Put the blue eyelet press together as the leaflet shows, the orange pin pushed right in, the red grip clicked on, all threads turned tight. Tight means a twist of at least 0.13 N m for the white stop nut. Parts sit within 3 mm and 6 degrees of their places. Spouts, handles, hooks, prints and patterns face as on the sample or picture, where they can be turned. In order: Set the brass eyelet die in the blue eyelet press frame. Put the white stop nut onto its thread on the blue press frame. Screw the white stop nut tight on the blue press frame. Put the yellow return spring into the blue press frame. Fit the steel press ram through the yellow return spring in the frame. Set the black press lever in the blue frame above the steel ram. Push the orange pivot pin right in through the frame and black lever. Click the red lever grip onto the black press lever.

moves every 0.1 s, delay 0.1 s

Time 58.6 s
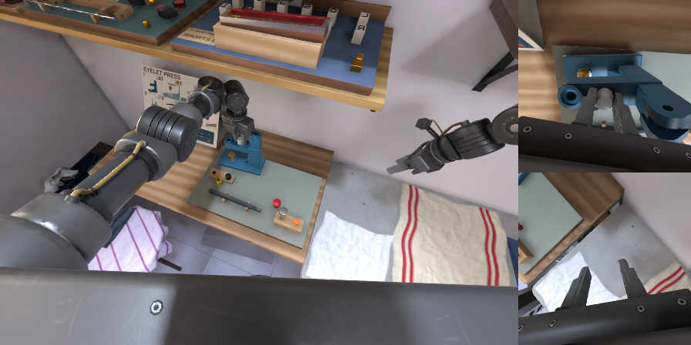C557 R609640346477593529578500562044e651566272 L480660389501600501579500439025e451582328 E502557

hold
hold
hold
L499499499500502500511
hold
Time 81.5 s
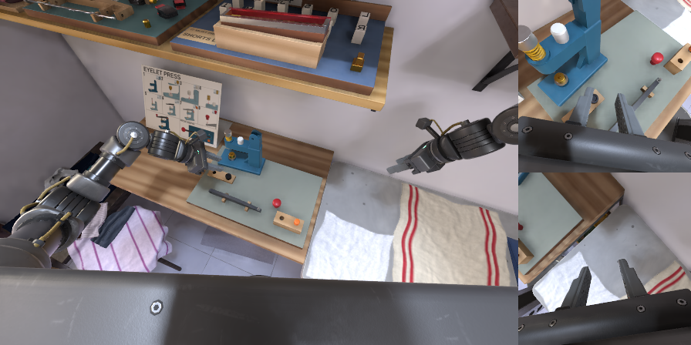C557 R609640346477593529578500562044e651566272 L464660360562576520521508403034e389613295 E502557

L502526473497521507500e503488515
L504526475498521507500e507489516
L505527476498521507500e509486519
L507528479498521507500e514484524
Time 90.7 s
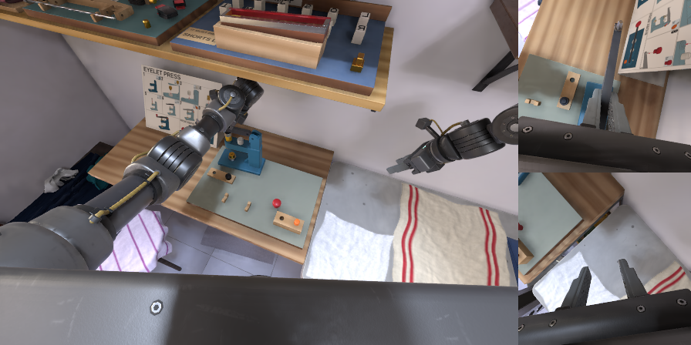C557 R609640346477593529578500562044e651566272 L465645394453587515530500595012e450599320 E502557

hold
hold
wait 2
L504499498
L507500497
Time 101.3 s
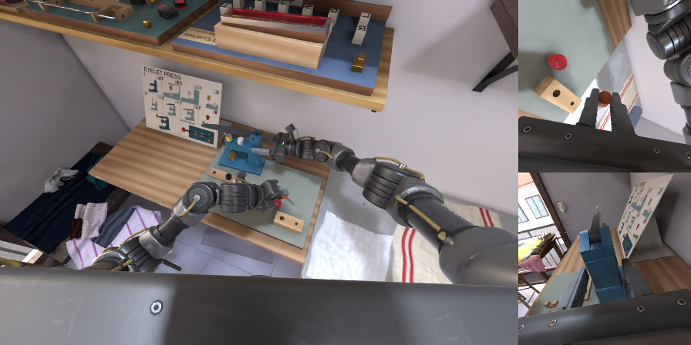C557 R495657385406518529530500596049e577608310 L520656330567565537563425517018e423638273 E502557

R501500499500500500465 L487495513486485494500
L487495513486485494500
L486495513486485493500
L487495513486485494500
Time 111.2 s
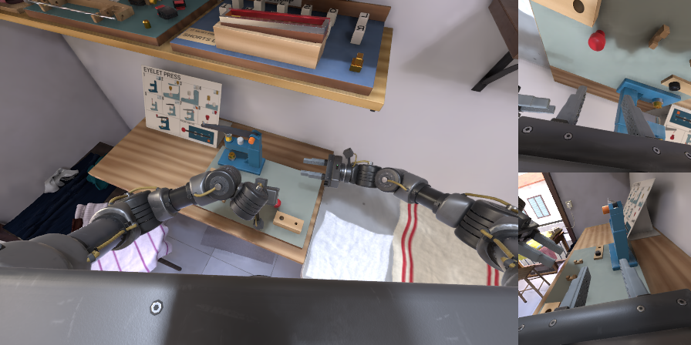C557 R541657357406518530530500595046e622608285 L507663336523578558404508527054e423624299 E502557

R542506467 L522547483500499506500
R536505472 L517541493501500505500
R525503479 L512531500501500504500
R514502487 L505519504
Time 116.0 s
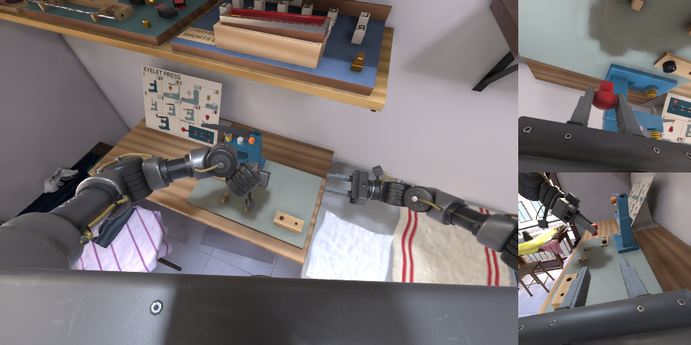C557 R559659343406517529530500595046e635603271 L496661356517579559404501527032e419608314 E502557

L460466537501501501500
L459468537
L459468537
L458469537
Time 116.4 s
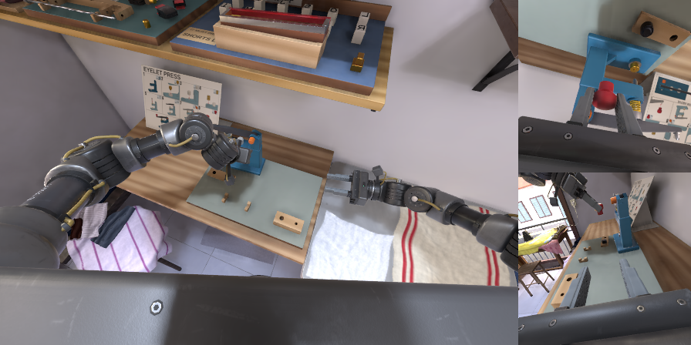C557 R559659343406517529530500595046e635603271 L481649370517579559404500528032e408598318 E502557

L458470537
L458471538
L458472539500501500500
L457475540e477476499
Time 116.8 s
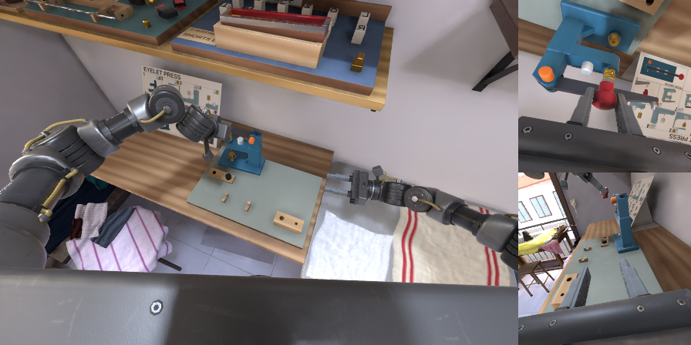C557 R559659343406517529530500595046e635603271 L465638384517579559404500528032e397588318 E502557

L456479540e480477499
L458490536
L464502531500501500500
L476512521
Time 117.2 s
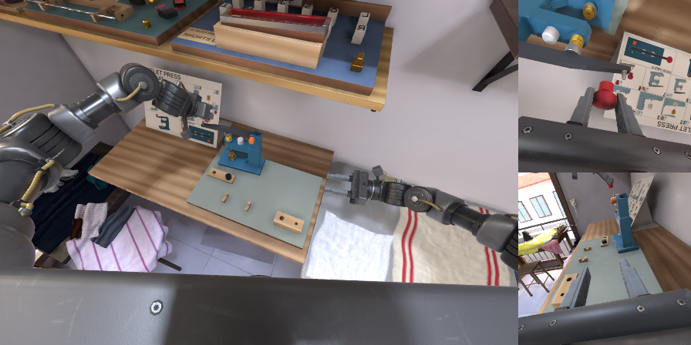C557 R559659343406517529530500595046e635603271 L449632398518579559404500529032e390580318 E502557

L489514510
L498511502
hold
hold
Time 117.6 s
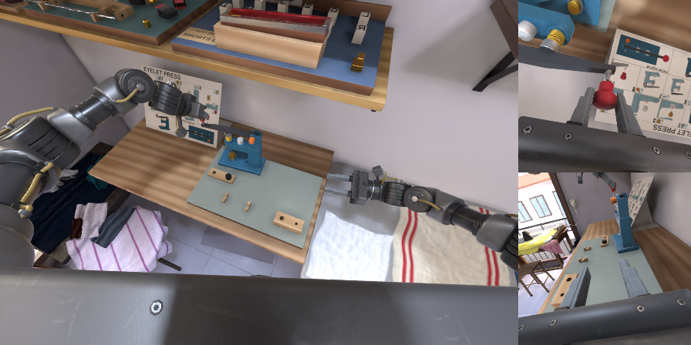C557 R559660343406517529530500595046e635603270 L445636402518579559405500530032e389581317 E502557

hold
L499500500
hold
L499501499
L499503498
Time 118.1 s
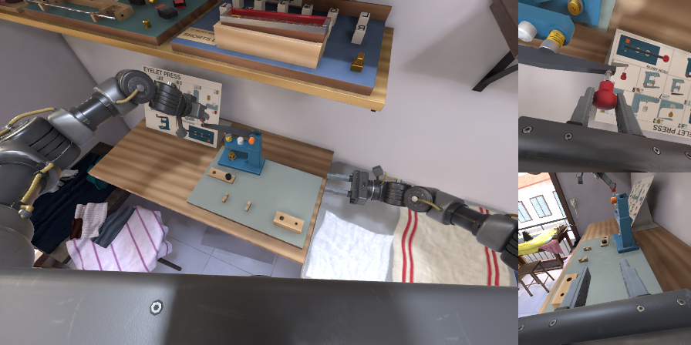C557 R559659343406517529530500595046e635603271 L445636402518579559405500530032e389582317 E502557

L499505497
L500506498
L500506499
L500506500
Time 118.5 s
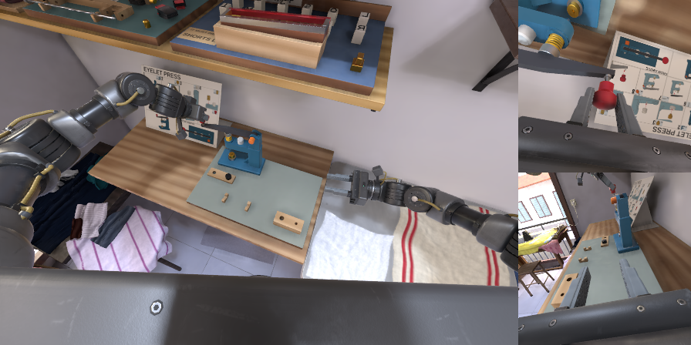C557 R559659343406517529530500595046e635603271 L445638401518579559405500530032e388583316 E502557

L500506500
L500507500
L500508500499500500500
L500510499
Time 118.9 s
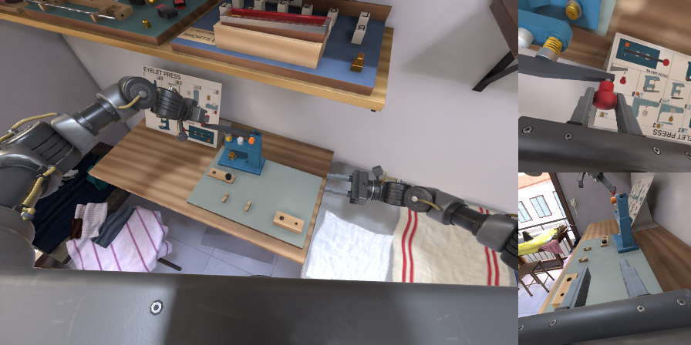C557 R559659343406517529530500595046e635603271 L445640402518579559405500530032e388584316 E502557

L500512499498500501500
L500515499497500501500
L500518499
L499519499496500501500
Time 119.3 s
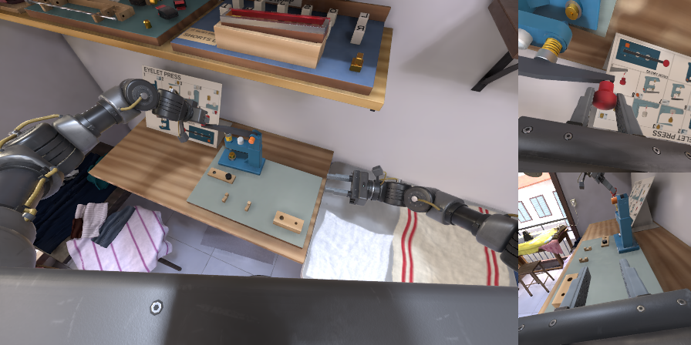C557 R559659343406517529530500595046e635603272 L445641403518579559404500529032e389585317 E502557

hold
L500516499
L500511499498501502500
L500506499499501501500
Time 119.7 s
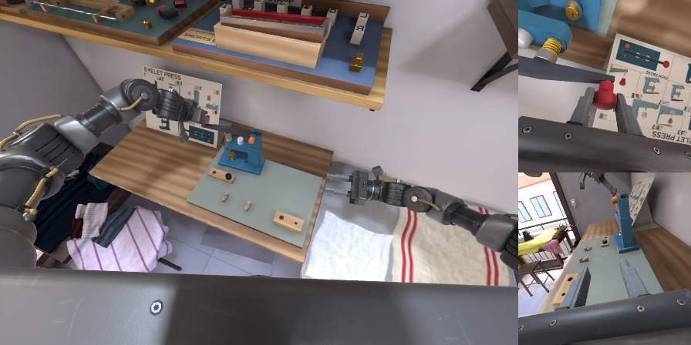C557 R559659344406517529530500595046e635603272 L444641403518579559404501529032e389585317 E502557

L500500499500501501500
L500496500
L500494500
R500499499 L500494500500500500500
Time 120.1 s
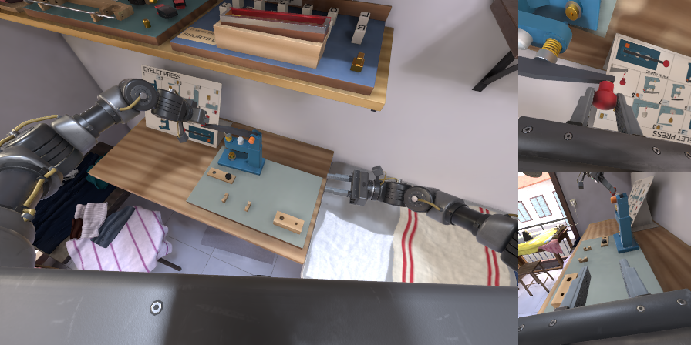C557 R559659343406517529530500595046e635603271 L445640401518579559404500530032e388584315 E502557

hold
hold
hold
hold
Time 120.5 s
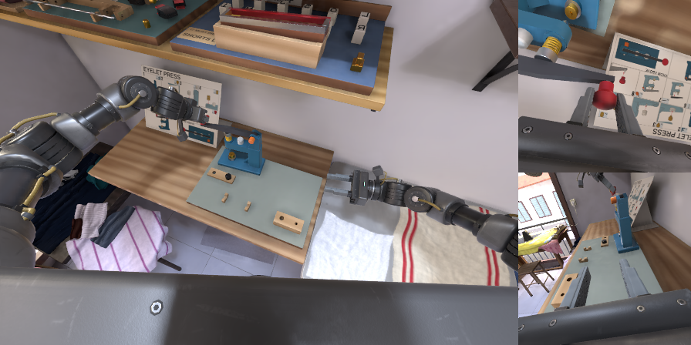C557 R559659343406517529530500595046e635603270 L445639402517579559404499530032e389584316 E502557

L501499500
L500501499
L500502499
L500503499500500499516
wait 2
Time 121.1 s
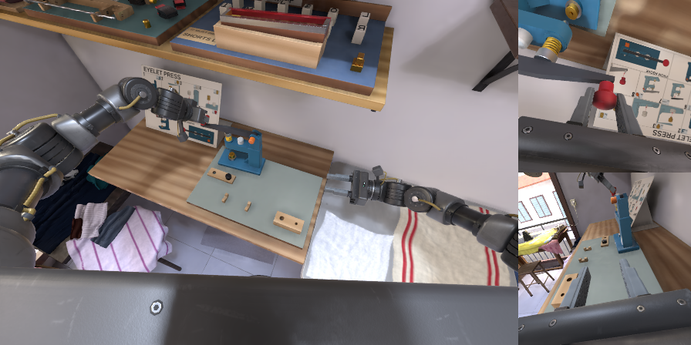C557 R559659343406517529530500595046e635603270 L445640402518579559404500530035e389584316 E502557

hold
L500500499
L498496496
L497491492e492493498
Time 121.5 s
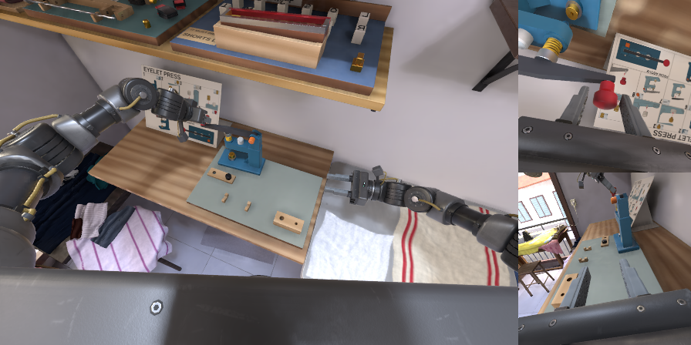C557 R559659343406517529530500595046e635603271 L445640401518579559405500530048e388584315 E502557

L496485486
L496482478
L496484466
L496489457
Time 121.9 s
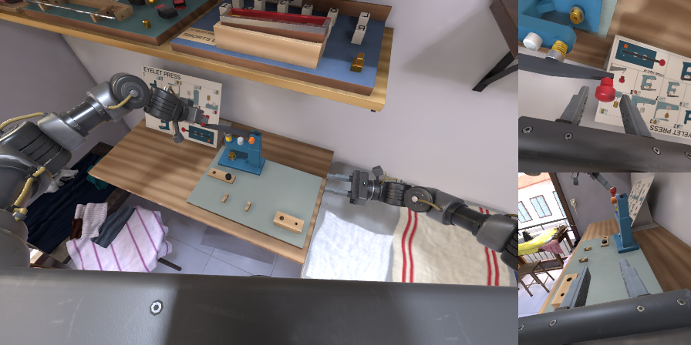C557 R559659343406517529530500595046e635603271 L443635396518579559404500530048e384582314 E502557

L497494451
L497495454
L498496465
L499498477
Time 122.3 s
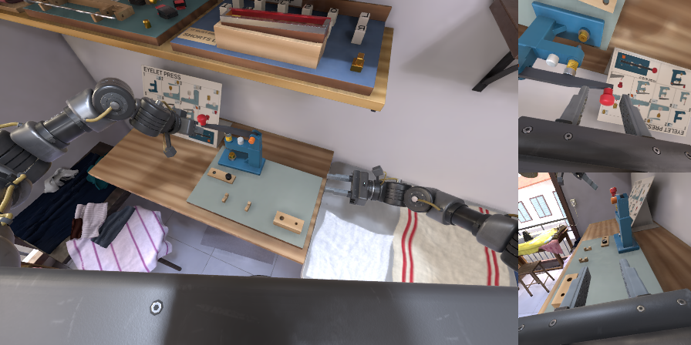C557 R559659343406517529530500595046e635603271 L442632379518578559404500530048e377582308 E502557

L500500489
hold
hold
hold
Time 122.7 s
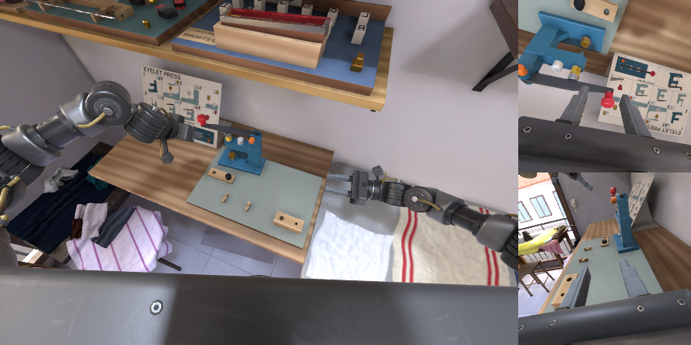C557 R559659343406517529530500595046e635603271 L442632374518579559404500530048e374582306 E502557

hold
hold
hold
hold
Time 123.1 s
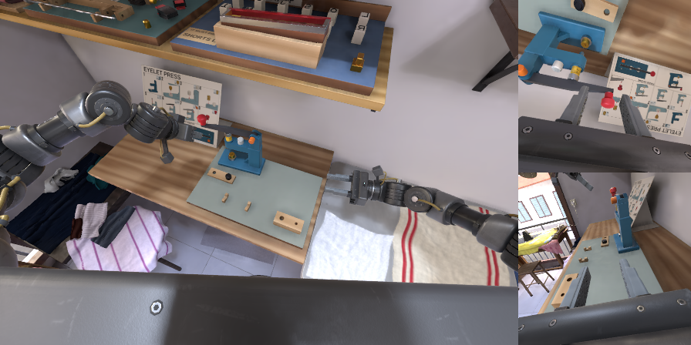C557 R559659343406517529530500595046e635603271 L442632375518579559405500530048e374582306 E502557

hold
hold
hold
hold
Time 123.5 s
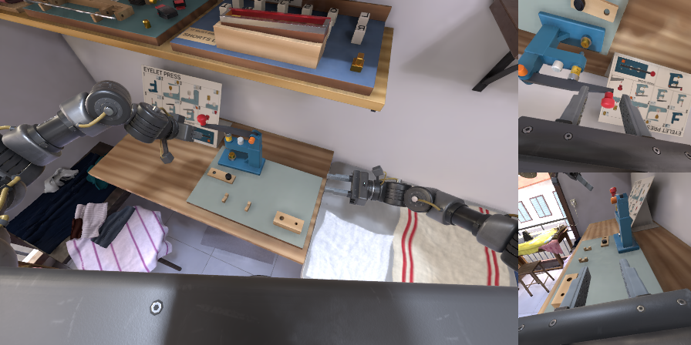C557 R559659343406517529530500595046e635603271 L442632375518579559405500530048e374582306 E502557

done
